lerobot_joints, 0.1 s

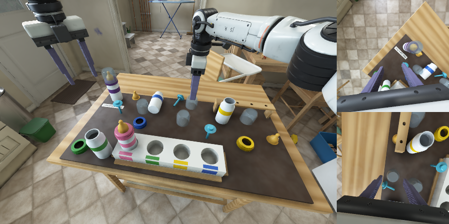R joints 102 5 -111 39 -67 87 -49, 622 -109 959, 0 0 -100, -99 16 0, 75. L joints 112 37 -98 64 103 -102 -111, 560 300 1067, 0 0 -100, 67 -74 0, 66. Torso joints 338. Base. Head 0 46. Camera 151 0 1309, 70 0 -72, 0 -100 0
{"right_j1.pos": 102.5, "right_j2.pos": 4.9, "right_j3.pos": -111.1, "right_j4.pos": 38.9, "right_j5.pos": -66.6, "right_j6.pos": 87.3, "right_j7.pos": -49.5, "right_grip.pos": 59, "left_j1.pos": 111.8, "left_j2.pos": 37.5, "left_j3.pos": -97.9, "left_j4.pos": 63.7, "left_j5.pos": 103.4, "left_j6.pos": -102.4, "left_j7.pos": -111.0, "left_grip.pos": 51, "t1.pos": 338.3, "forward.pos": 0.0, "left.pos": 0.0, "turn_left.pos": 0.0, "pan.pos": 0.1, "tilt.pos": 45.7}

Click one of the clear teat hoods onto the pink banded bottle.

{"right_j1.pos": 100.1, "right_j2.pos": 5.6, "right_j3.pos": -111.7, "right_j4.pos": 40.3, "right_j5.pos": -67.6, "right_j6.pos": 84.6, "right_j7.pos": -48.9, "right_grip.pos": 59, "left_j1.pos": 111.8, "left_j2.pos": 37.5, "left_j3.pos": -97.9, "left_j4.pos": 63.8, "left_j5.pos": 103.4, "left_j6.pos": -102.4, "left_j7.pos": -111.0, "left_grip.pos": 51, "t1.pos": 338.2, "forward.pos": 0.1, "left.pos": 0.0, "turn_left.pos": 0.0, "pan.pos": 0.1, "tilt.pos": 45.7}
